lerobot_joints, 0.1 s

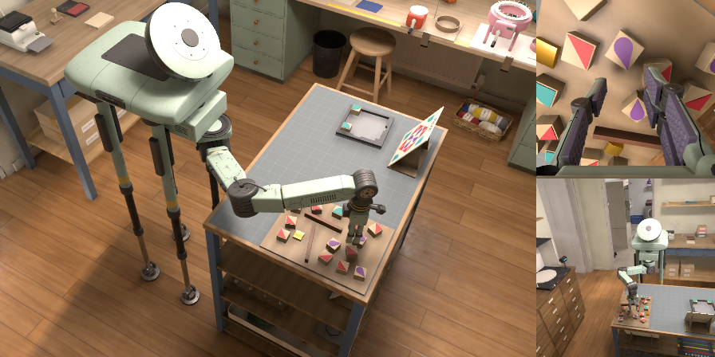R joints 46 105 -81 76 -76 102 5, 802 -64 76, -1 1 -100, 47 -88 -1, 44. Torso joints 580. Base. Camera 1000 -1073 1455, -30 59 -75, 88 48 2
{"j1.pos": 46.3, "j2.pos": 105.3, "j3.pos": -81.0, "j4.pos": 76.3, "j5.pos": -76.4, "j6.pos": 102.2, "j7.pos": 4.8, "grip.pos": 36, "t1.pos": 580.5, "forward.pos": 0.0, "left.pos": 0.0, "turn_left.pos": 0.0}

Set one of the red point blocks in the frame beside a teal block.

{"j1.pos": 46.4, "j2.pos": 105.0, "j3.pos": -81.8, "j4.pos": 71.6, "j5.pos": -78.1, "j6.pos": 102.4, "j7.pos": -1.9, "grip.pos": 36, "t1.pos": 580.5, "forward.pos": 0.0, "left.pos": -0.1, "turn_left.pos": 0.0}
